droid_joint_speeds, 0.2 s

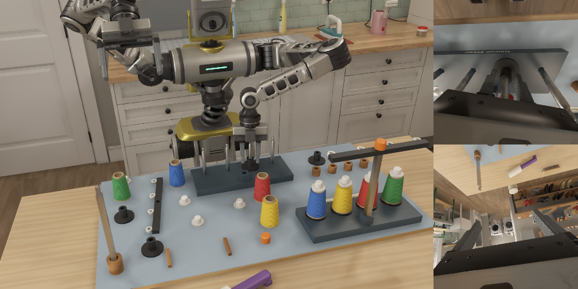R joints -16 137 44 91 112 -65 35, 516 -277 1358, 72 0 -70, 0 100 0, 110. L joints 107 24 -116 128 -99 65 -91, 325 58 950, 15 -4 -99, 26 97 0, 37. Torso joints 450. Base. Camera 1401 -265 1652, -85 17 -50, 22 98 -4

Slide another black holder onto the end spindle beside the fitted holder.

[0.00, 0.00, 0.00, 0.01, 0.00, 0.00, 0.00, 0.00, 0.05, 0.02, 0.05, 0.03, 0.07, 0.03, -0.02, 0.66, 0.001, 0.000, 0.000, 0.00]
